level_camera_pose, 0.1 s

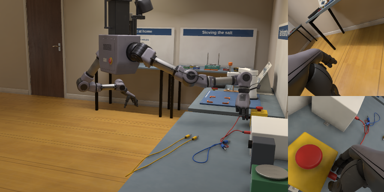R 609 468 1749, 19 94 30, -35 35 -87, 23, tips 15 28 124, 22 66 125, 5 66 125, -11 40 65, -27 38 59. L -101 613 2559, 0 100 0, -84 0 -54, 96, tips 15 12 123, 26 -105 124, 5 -106 125, -16 -106 122, -40 -102 103. Base. Camera 1301, 0 20 98, 100 -2 0
R652617687519594530465535413023t500500500i500500500m500500500r500500500l500500500 L475653890500600500416500446096t500500500i500500500m500500500r500500500l500500500 B500500500

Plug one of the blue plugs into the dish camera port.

R652616687519594530465535413023r500500501
